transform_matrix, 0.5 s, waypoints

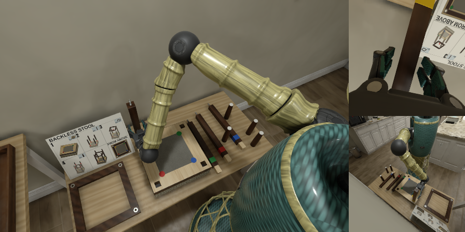R 764 -77 296, 80 -49 -34, 53 85 0, 68. Base. Camera 277 292 1181, 33 -50 -80, -83 -56 1
matrix: -0.290 0.526 0.800 0.764 0.183 0.851 -0.493 -0.077 -0.939 0.004 -0.343 0.296; gripper: 0.068
base: 0.000 0.000 0.000

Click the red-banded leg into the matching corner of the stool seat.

matrix: -0.300 0.525 0.796 0.731 0.188 0.851 -0.491 -0.060 -0.935 0.003 -0.354 0.301
